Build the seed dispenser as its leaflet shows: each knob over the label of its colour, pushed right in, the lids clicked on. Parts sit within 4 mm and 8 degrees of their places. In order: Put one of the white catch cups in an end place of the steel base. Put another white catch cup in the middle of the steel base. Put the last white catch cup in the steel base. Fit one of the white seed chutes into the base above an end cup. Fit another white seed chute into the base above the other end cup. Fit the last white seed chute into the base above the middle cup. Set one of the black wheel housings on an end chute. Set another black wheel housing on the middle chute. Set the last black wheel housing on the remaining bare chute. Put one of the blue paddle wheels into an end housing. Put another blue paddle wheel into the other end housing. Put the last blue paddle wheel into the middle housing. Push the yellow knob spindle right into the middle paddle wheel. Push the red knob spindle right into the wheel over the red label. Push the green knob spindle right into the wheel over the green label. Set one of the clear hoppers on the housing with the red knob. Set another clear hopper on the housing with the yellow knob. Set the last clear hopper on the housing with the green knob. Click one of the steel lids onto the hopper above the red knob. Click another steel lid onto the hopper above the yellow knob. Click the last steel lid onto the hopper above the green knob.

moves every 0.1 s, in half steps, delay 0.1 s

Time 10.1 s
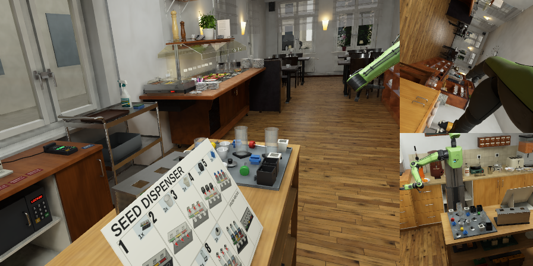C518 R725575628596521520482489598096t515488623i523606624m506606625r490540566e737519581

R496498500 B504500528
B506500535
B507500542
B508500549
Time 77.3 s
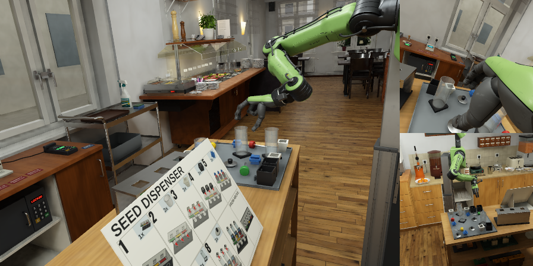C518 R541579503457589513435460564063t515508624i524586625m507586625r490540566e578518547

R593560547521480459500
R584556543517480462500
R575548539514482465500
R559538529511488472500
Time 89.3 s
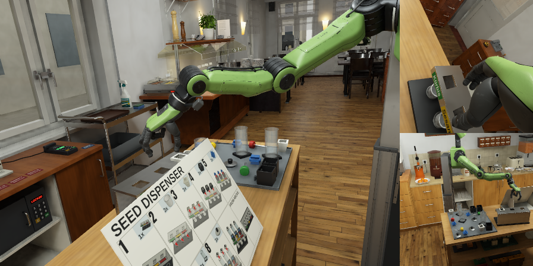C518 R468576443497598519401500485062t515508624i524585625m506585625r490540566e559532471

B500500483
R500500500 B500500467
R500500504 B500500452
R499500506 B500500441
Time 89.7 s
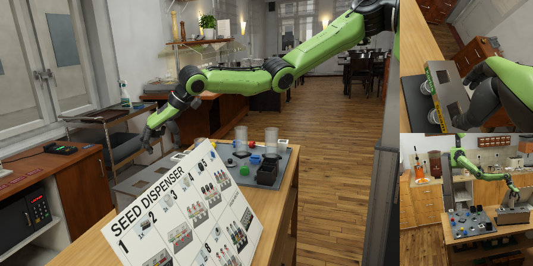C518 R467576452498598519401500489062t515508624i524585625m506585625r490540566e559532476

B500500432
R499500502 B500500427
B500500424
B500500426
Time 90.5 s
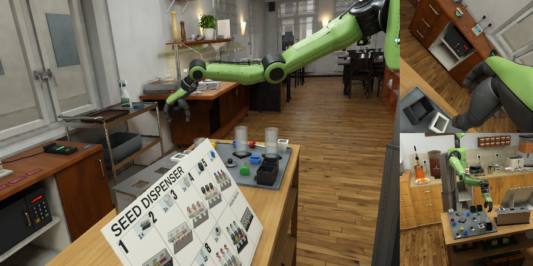C518 R475576538506598518405500530062t515508624i524585625m506585625r490540566e570532525

R500498496 B500500481
R500500496
R501500494
hold
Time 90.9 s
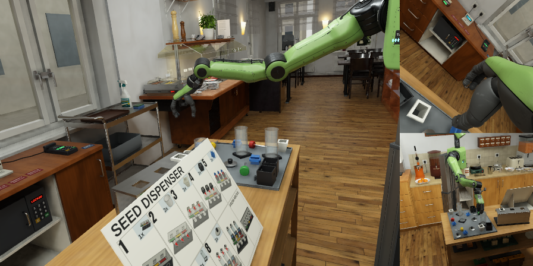C518 R479576548506598518406500535062t515508624i524585625m506585625r490540566e572532528

hold
hold
hold
R500504500
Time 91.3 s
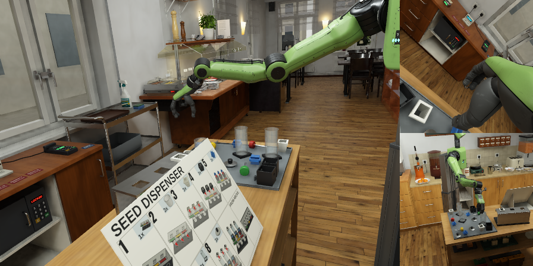C518 R479576547506598518406500534062t515508624i524585625m506585625r490540566e572532528

R501516498e500516500
R501532498e500534500
R501548498e500546500
R498554499e501546498
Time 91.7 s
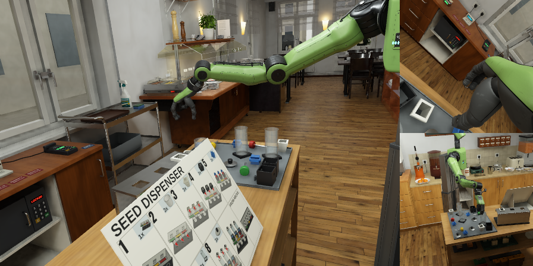C518 R479580547506598518406500534062t515508624i524585625m506585625r490540566e572536528

R498552499e500544500
R498544499e500544500
R500540500e500544500
R500536500e499544502
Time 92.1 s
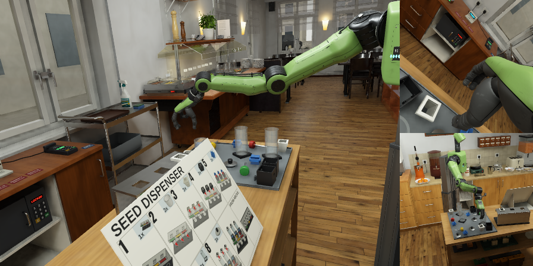C518 R478591547506598518406500534062t515508624i524585625m506585625r490540566e572548528

R500524500e499534502
hold
hold
hold
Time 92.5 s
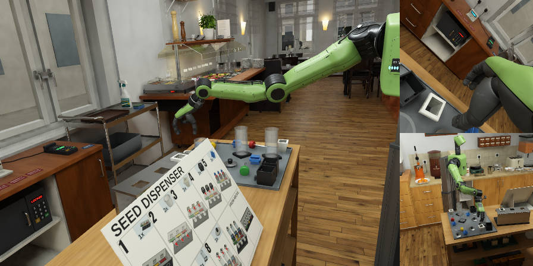C518 R478596547506598518406500534062t515508624i524585625m506585625r490540566e572552528

hold
hold
R499522493500498500500t500499500i500501500m500501500
R499542488498496499500
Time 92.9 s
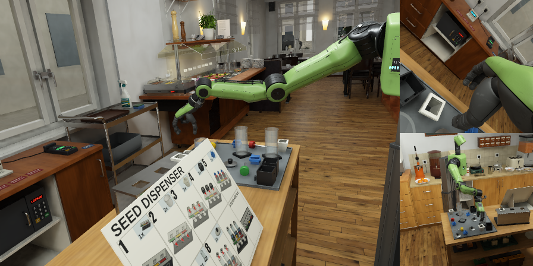C518 R479595547506598518406500534062t515508624i524585625m506585625r490540566e572552528

R499560482497494501500m500501500
R498566481497494501500
R502566486497496501500
R501554489497496501500
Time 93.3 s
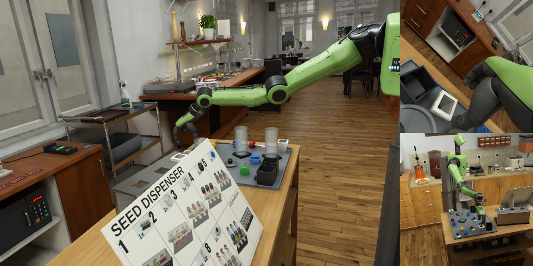C518 R478607544506598517405500531063t515507624i524586625m506586625r490540566e572554525

R502544495497498501500
R499532497497498501500
R500522500
R500514500
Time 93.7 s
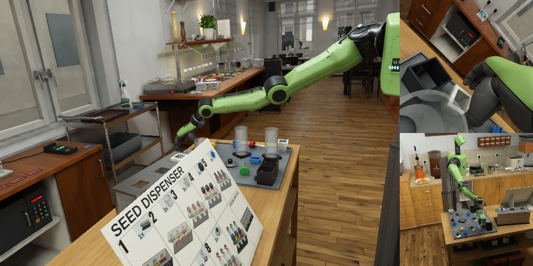C518 R479616542505599515404500529063t515507624i524586625m506586625r490540566e571553523

R500508500
hold
R500500500500500500500
hold
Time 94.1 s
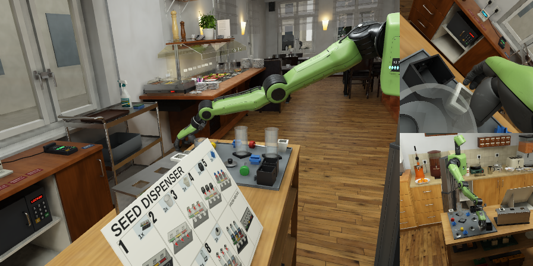C518 R478618543505599514404500529063t515507624i524586625m506586625r490540566e571552523

hold
Rt500504500i500496500m500496500
Rt500505500i500495500m500495500
Ri500495500m500495500
Rt500504500i500495500m500495500
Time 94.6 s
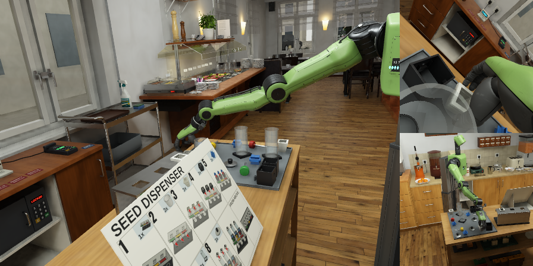C518 R478618543505599514404500529056t515511624i524582625m506582625r490540566e571552523

Rt500504500i500495500m500495500
Rt499504500i500495500m500495500
Rt499504500i500495500m500495500
Rt500504500i500495500m500495500
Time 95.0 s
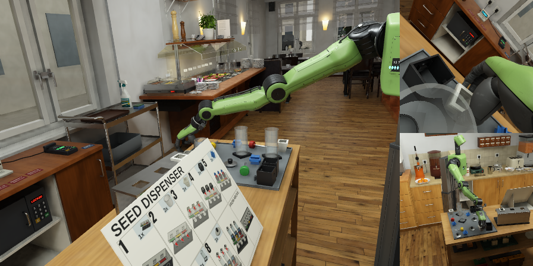C518 R478618543505599514404500529046t515515625i524576625m506576625r490540566e571552523

Rt500502500i500499500m500499500
Rt501510499i499497500m500497499r500501498
Rt501517497i499494499m500494498r500500497
Rt501518497i499492499m500492498r500500497
Rt501519497i499490498m500490497r500500497
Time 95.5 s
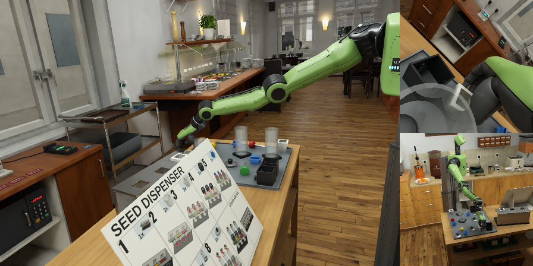C518 R478618543505599514404500529044t515516624i524575626m506575626r490540564e571552523

R501492498t501518497i499489498m500489497r500500497
R501482498r500500497
R500470500503502499500i499490498r500500497
R500458500
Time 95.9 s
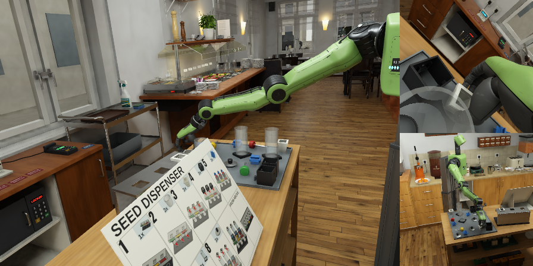C518 R478617542505599515404500529043t515517624i524574625m507574625r490540561e571553523

R500438500503502499500r500501497
R499422502504504500500
R501410512503506499500
R504408524502510496500r500501499
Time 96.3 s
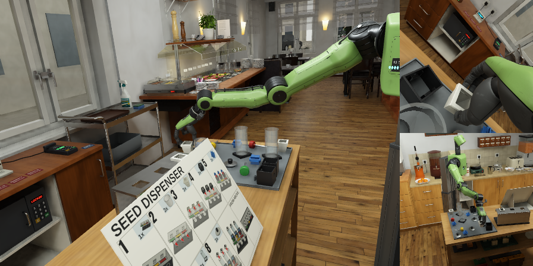C518 R478605543505598517405500531043t515516625i524574625m507574625r490541557e573554525

R508402541502514496500
R514398555499518497500
R519396564498522499500m499491498r499501499
R522396567498522499500
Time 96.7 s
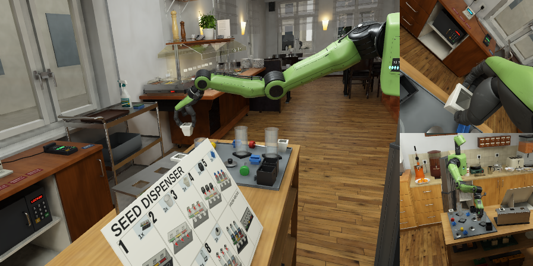C518 R480585550509598517408501540043t515516625i524574625m507574625r490542556e571548530

R526396569497522501500
R528398568495522502500
R527408561497520503500
R527420552496518505500
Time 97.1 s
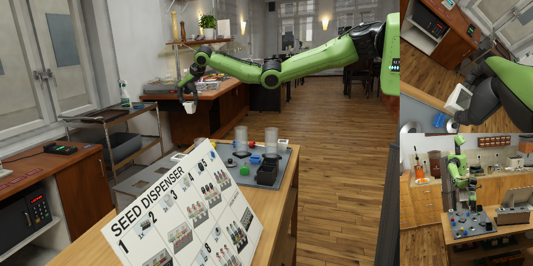C518 R485563564510599513416502554043t515516625i523574625m506574626r489543555e570539538

R523438541497514503500
R517452530497510503500
R510474516499506502500
hold
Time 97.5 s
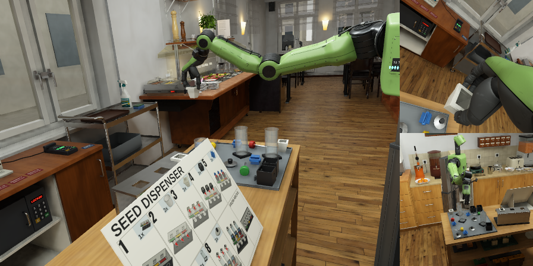C518 R489549573509599509422502562043t515516625i523574625m506574626r489543555e570532543

hold
hold
B500500502
B500500507
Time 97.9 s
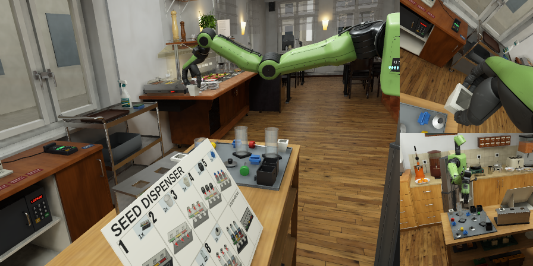C518 R490548574509599509423501563043t515516625i523574625m506574626r489543555e570532543

B500500515
B500500524
B500500533
R498500495 B500500541
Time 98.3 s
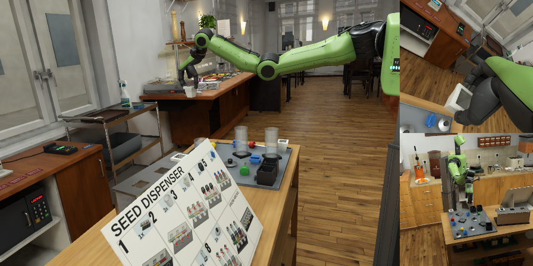C518 R485548565508599509420501559043t515516625i523574625m506574626r489543555e568532539

B500500548
B500500555
R501498498 B500500561
R502498496 B500500566
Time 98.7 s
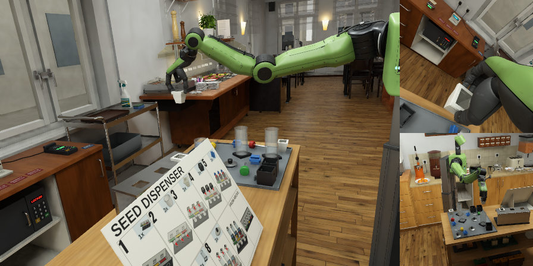C518 R473549531506599510411501545043t515516625i523574625m506574626r489543555e558532518

B500500571
B500500576
R501500498500500500500 B500500580
B500500583
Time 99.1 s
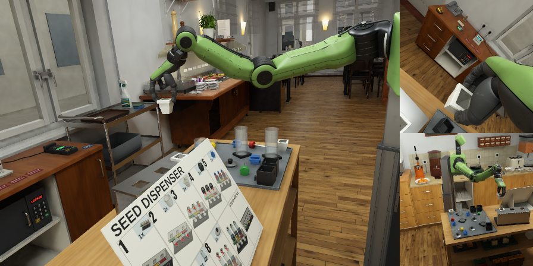C518 R466548491504599511404501527043t515516625i523574625m506574626r489543555e553532499

B500500585
R501498498 B500500587
B500500587
B500500587
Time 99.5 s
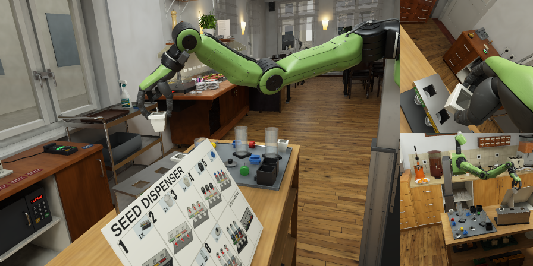C518 R468549439501599512400501503043t515516625i523574625m506574626r489543555e550532468

B500500585
B500500584
B500500581
B500500577
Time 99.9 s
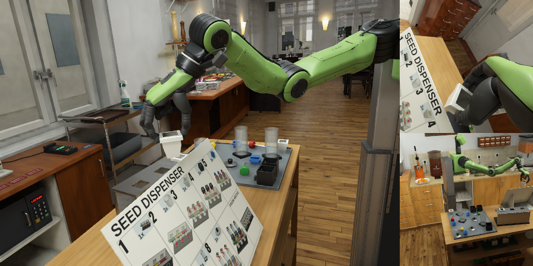C518 R483549388498599512402501478043t515516625i523574625m506574626r489543555e556532436

B500500573
B500500567
R499498502 B500500561
B500500555
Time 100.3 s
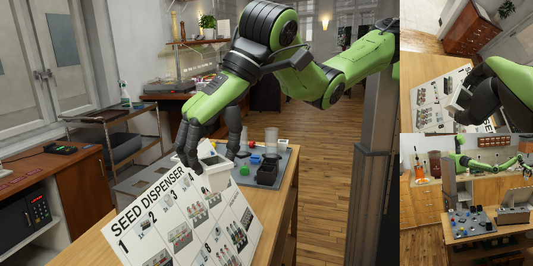C518 R508549347496599512410501457043t515516625i523574625m506574626r489543555e570532407

B500500549
B500500542
R499498502 B500500534
B500500525
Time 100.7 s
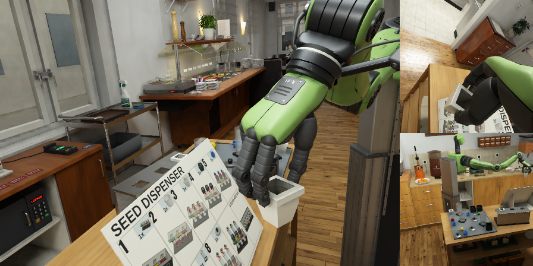C518 R524549328494599511415501447043t515516625i523574625m506574626r489543555e577532396

B500500517
R497500503 B500500509
hold
hold
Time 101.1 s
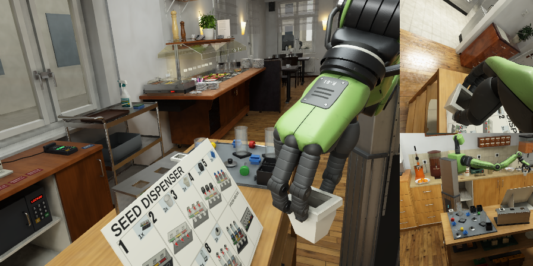C518 R530549322494599511418501443043t515516625i523574625m506574626r489543555e582532390

R500498500
hold
hold
hold
B502500497
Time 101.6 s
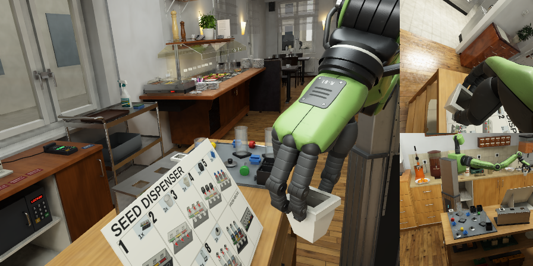C518 R529548322494599511418501443043t515516625i523574625m506574626r489543555e582532390

B507500488
B514500475
R498502499 B520499462
R496502498 B526499451
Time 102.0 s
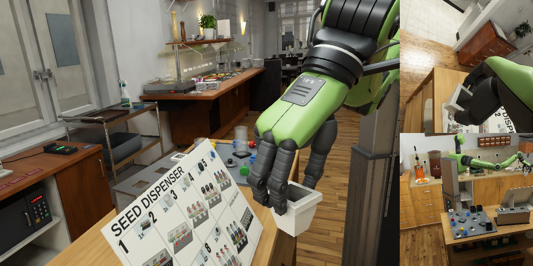C518 R523548325494599511415501447043t515516625i523574625m506574626r489543555e579532391

B532498442
R497500501 B537498434
B541497427
R498500499500500500500 B543497423
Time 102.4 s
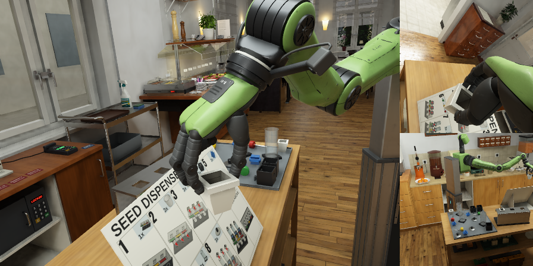C518 R499548341496599512407501463043t515516625i523574625m506574626r489543555e567532396

R499500502 B544497420
R499500502 B544497421
B544497421
B541497425
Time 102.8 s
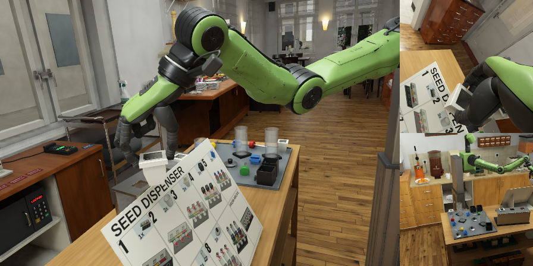C518 R471548371500599513401501488043t515516625i523574625m506574626r489543555e549532407

B537497432
B534498440
B529498450
R503498499 B522499460
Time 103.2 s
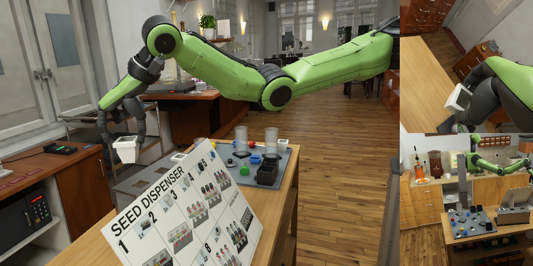C518 R455548396502599512400501506043t515516625i523574625m506574626r489543555e539531417

R503498497 B515499471
B509499485
R505498498
hold
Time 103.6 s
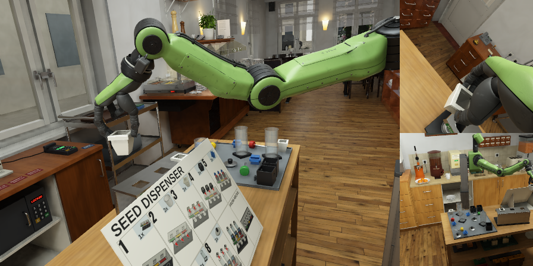C518 R452548403503599512401501512043t515516625i523574625m506574626r489543555e537532420

hold
hold
hold
Rt500519496i500491498m500490497
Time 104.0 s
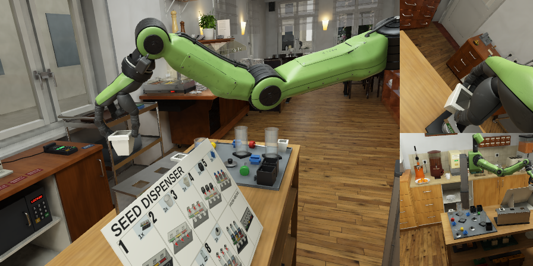C518 R452548403502599512401501512043t515516625i523574625m506574626r489543555e537532420

hold
hold
R497516516501508498500 B500500500
R492536536501516498500
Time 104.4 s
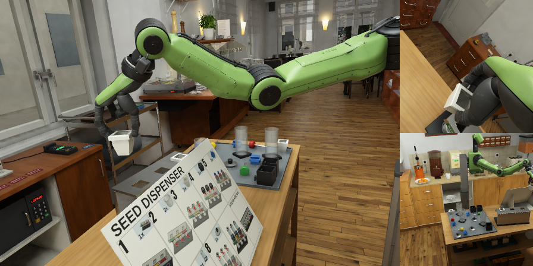C518 R452549403503599512401501512043t514516624i524574625m506574625r489543555e537532420

R489560559502524496500
R487574576502528496500
R487584586503532497500
R490584590504534500500t502519497i499492499
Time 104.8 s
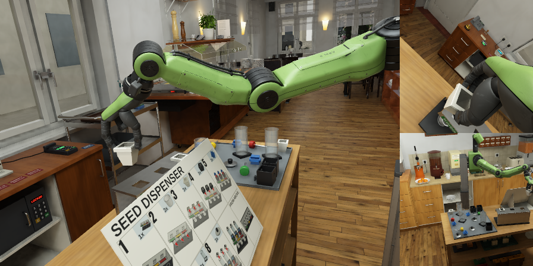C518 R450562416507599512405503529043t514516624i524574625m506574625r489543555e537534425

R495580583504532502500
R497568573503526503500
R499554559503520503500
R499540546503516503500
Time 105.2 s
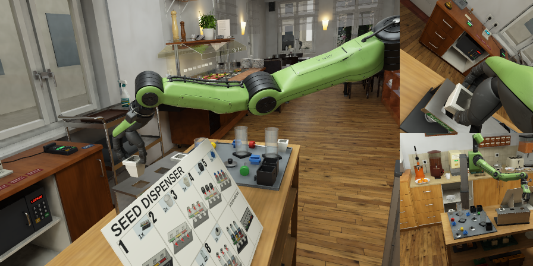C518 R449578433509599513413502549043t514516624i524574625m506574625r489543555e538538432

R500522524
hold
hold
hold
Rt503519496
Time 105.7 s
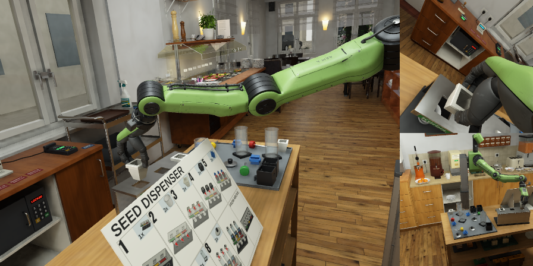C518 R449582437508599513415500553043t514516624i524574625m506574625r489543555e538539434

R503502499
R501518498499502502500
R501536498498504504500
R501548498
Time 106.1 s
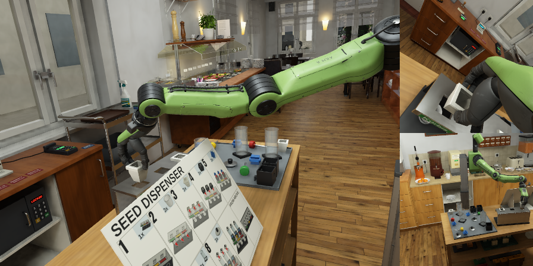C518 R449584437508599513416500554043t516516624i524574626m506574625r489543555e538540434

R502550501
R500542500497500501500
R500530500
R501520498
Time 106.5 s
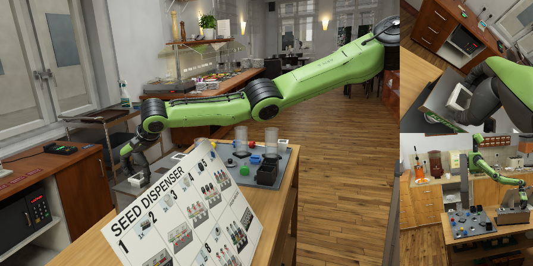C518 R449594437507599511416500555043t516516624i524574626m506574625r489543555e539543433

R503514499
R500508500
hold
hold
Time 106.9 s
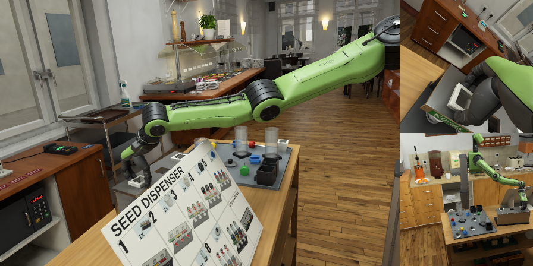C518 R449595437506599511416499555043t516516624i524574625m506574625r489543555e540543433

Rt500514498i499493499m499493498
Rt500505500i500498500m500498500
Rt500499500i500501500m500501500
Rt500498500i500503500m500502500
Rt501498500i500504500m500504500
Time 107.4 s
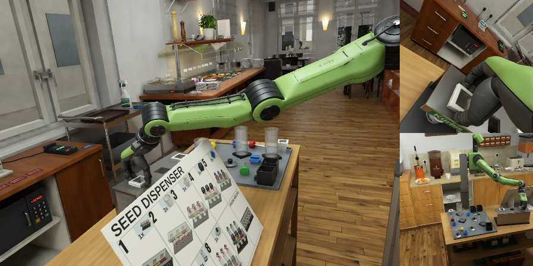C518 R449595437506599511416499555046t515514624i524574625m506575626r489543555e540543433

Rt501497500i500505500m500504500
Rt500493500i501512500m500509500r500498505
Rt500496500i501513500m500507500r501499505
Ri500512500r501499505
